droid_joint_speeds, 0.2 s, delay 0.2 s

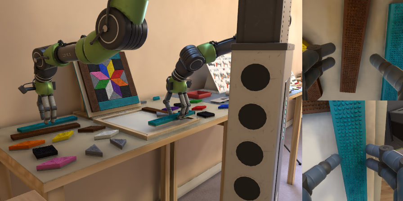R joints -43 -41 115 -40 -55 -106, 223 -169 45, 0 0 -100, -98 22 0, 34, tips 0 -26 145, 12 26 147, -12 26 147. L joints -5 11 73 12 -46 162, 593 161 53, 0 0 -100, 95 -31 -1, 49, tips 0 34 145, 12 -32 147, -12 -33 147. Torso joints 816. Base. Camera -226 751 303, 51 -84 -20, -85 -52 0

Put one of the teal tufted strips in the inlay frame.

[0.02, 0.03, -0.08, -0.01, 0.05, 0.01, 0.84, 0.000, 0.000, 0.000, 0.000, 0.000, 0.000, 0.000, 0.000, 0.000, 0.01, 0.07, -0.31, 0.07, 0.23, -0.09, 0.61, 0.000, 0.000, 0.000, 0.000, 0.000, 0.000, 0.000, 0.000, 0.000, 0.000, 0.000, 0.000, 0.00]
